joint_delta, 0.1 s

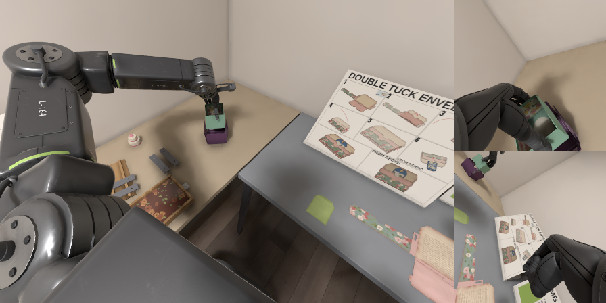R joints 107 118 -106 130 99 -28 -37, 407 -397 193, 54 -1 -84, 70 55 45, 0, tips 18 37 67, 15 39 104, 5 36 62, -8 33 56, -19 32 50. L joints 115 63 -123 107 -119 64 -92, 559 339 147, 6 -10 -99, -83 -55 1, 72, tips 13 7 104, 17 -78 105, 4 -78 105, -10 -78 102, -23 -76 91. Torso joints 668. Base. Head 30 50. Camera 118 38 534, 55 32 -77, 50 -87 0

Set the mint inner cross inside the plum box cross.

Rt500499499i500500500m500500500r500500500l501500501 L469486491484482476498485t499492502i500504501m500503500r500501500l500500500 B500500500
